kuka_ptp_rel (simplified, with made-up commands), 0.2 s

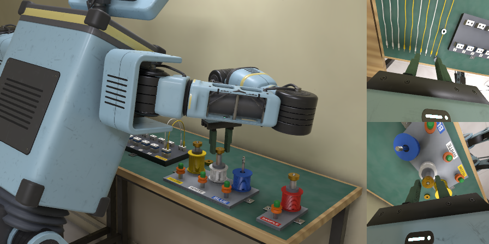R joints 109 55 -85 130 -95 91 8, 389 -218 113, 0 0 -100, -92 40 0, 37. L joints 132 82 -100 132 94 -92 50, 360 365 161, -1 0 -100, 0 -100 0, 39. Torso joints 395. Base. Camera -641 -1011 605, 70 64 -30, 68 -73 3

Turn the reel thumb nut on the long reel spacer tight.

R: PTP_REL {A1 0.62, A2 0.00, A3 -1.18, A4 0.23, A5 -0.44, A6 -0.63, A7 -22.10}
L: PTP_REL {A1 -0.30, A2 -0.01, A3 -0.23, A4 -0.02, A5 -0.27, A6 0.27, A7 -0.03}
SET_torso({t1 1.8})
